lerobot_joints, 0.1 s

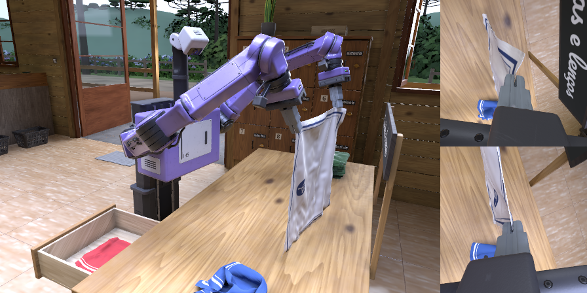R joints 111 30 112 61 -35 -123 -12, 604 -150 1234, 26 42 -87, 96 0 29, 2. L joints 145 20 46 54 -5 -109 132, 603 208 1251, 29 -11 -95, 92 -23 30, 2. Torso joints 696. Base. Camera 910 -903 1414, -56 77 -29, 80 60 2
{"right_j1.pos": 110.8, "right_j2.pos": 29.9, "right_j3.pos": 111.9, "right_j4.pos": 60.9, "right_j5.pos": -34.8, "right_j6.pos": -122.9, "right_j7.pos": -11.7, "right_grip.pos": 2, "left_j1.pos": 145.3, "left_j2.pos": 20.3, "left_j3.pos": 46.2, "left_j4.pos": 54.4, "left_j5.pos": -5.0, "left_j6.pos": -108.8, "left_j7.pos": 132.0, "left_grip.pos": 2, "t1.pos": 695.8, "forward.pos": 0.0, "left.pos": 0.0, "turn_left.pos": 0.0}

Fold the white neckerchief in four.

{"right_j1.pos": 109.2, "right_j2.pos": 31.8, "right_j3.pos": 112.2, "right_j4.pos": 64.5, "right_j5.pos": -37.2, "right_j6.pos": -120.0, "right_j7.pos": -12.8, "right_grip.pos": 0, "left_j1.pos": 146.7, "left_j2.pos": 22.2, "left_j3.pos": 45.6, "left_j4.pos": 59.4, "left_j5.pos": -8.5, "left_j6.pos": -103.6, "left_j7.pos": 130.8, "left_grip.pos": 0, "t1.pos": 695.8, "forward.pos": 0.2, "left.pos": 0.0, "turn_left.pos": 0.0}
